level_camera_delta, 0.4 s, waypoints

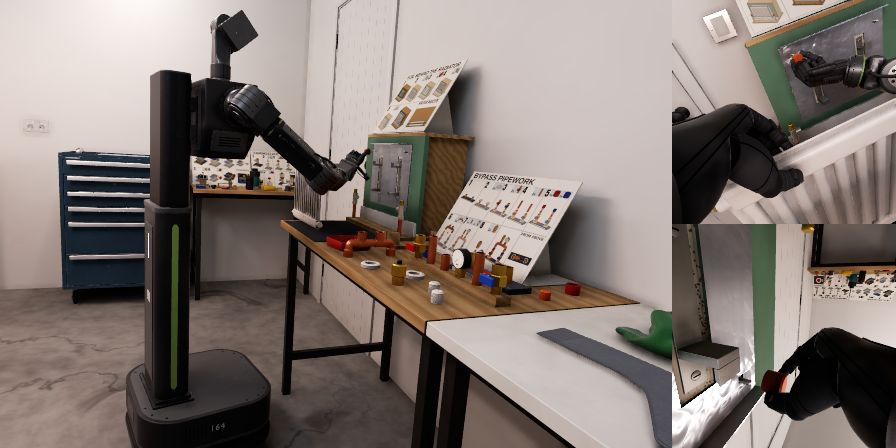R 124 -11 1871, 58 -67 47, -32 34 88, 8, tips 14 26 104, 14 54 105, 5 38 53, -9 36 47, -18 35 42. L -144 39 1899, 35 89 -30, -91 24 -34, 17, tips 13 -24 104, 18 -54 105, 3 -54 105, -11 -53 102, -23 -53 92. Base. Camera 1078, 1 16 99, 100 -7 0

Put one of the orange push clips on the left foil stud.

R511495504502496495492t502516495i502483494m500500500r500499500l500500500 L499498500500500500485t503476491i500511496m500505498r500503499l500502500 B500500500
